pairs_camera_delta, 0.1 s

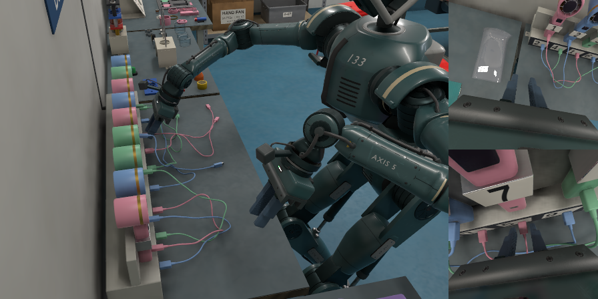R -237 -57 1387, -50 77 40, -21 -56 80, 28. L 66 123 821, -50 77 40, -21 -56 80, 23. Base. Camera 791, -1 -82 -57

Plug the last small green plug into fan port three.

R: position x=+10 y=-16 z=-7 rotation rx=+0.1 ry=+2.7 rz=+1.3 | L: position x=+0 y=+0 z=+0 | base forward=+0 left=+0 turn_left=+0.0
